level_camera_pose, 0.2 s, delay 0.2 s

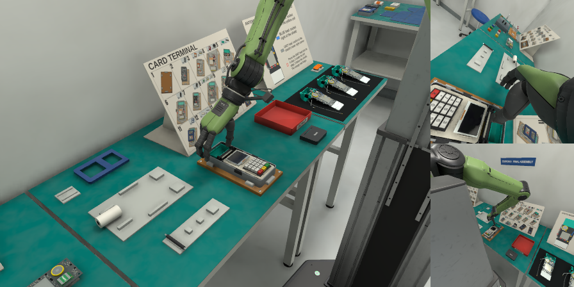R 6 542 755, -5 100 7, -74 1 -68, 71, tips 15 4 125, 24 90 125, 6 90 125, -10 40 66. Base. Camera 1443, 0 57 82, 100 0 0
R502635439495600507426501432071t500500500i500500500m500500500r500500500 B500500500

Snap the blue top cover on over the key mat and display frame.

R480631440486598514413494452079t500497500i500504500m500503500
